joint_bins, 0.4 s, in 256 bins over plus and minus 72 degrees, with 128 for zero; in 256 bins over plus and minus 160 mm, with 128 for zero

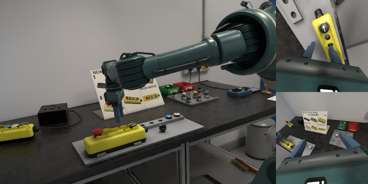R joints 24 73 13 137 -102 70 26, 428 -274 435, 82 35 -44, 39 -92 -1, 110. L joints 69 59 -75 83 -95 84 -113, 497 369 124, -1 -9 -100, -71 71 -6, 47. Torso joints 439. Base. Camera -307 857 459, 78 -58 -24, -60 -79 -7

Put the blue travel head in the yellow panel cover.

128 128 128 128 128 128 128 255 125 113 129 131 128 125 163 109 128 128 128 128
